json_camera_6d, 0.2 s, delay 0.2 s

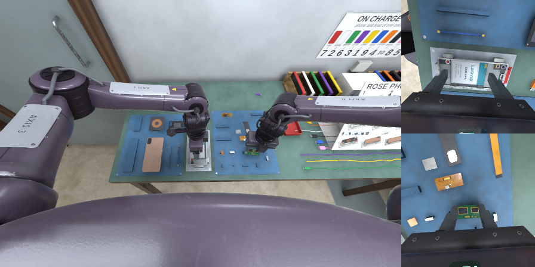R 235 68 693, 1 45 89, 99 10 -6, 44. L -17 59 675, 0 50 87, -1 -87 50, 85. Base. Head 0 60. Camera 662, 0 -49 -87
{"right": {"position": [0.235, 0.068, 0.693], "rotation": [0.123, -0.887, 0.445, 0.992, 0.105, -0.065], "gripper": 0.044}, "left": {"position": [-0.017, 0.059, 0.675], "rotation": [-1.000, 0.012, -0.009, -0.015, -0.868, 0.496], "gripper": 0.085}, "base": [0.000, 0.000, 0.000], "head": [-0.002, 1.050]}

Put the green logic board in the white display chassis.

{"right": {"position": [0.183, 0.044, 0.679], "rotation": [0.087, -0.892, 0.443, 0.996, 0.072, -0.051], "gripper": 0.041}, "left": {"position": [-0.082, 0.058, 0.660], "rotation": [-1.000, 0.014, -0.009, -0.016, -0.869, 0.494], "gripper": 0.101}, "base": [0.000, 0.000, 0.000], "head": [-0.002, 1.049]}
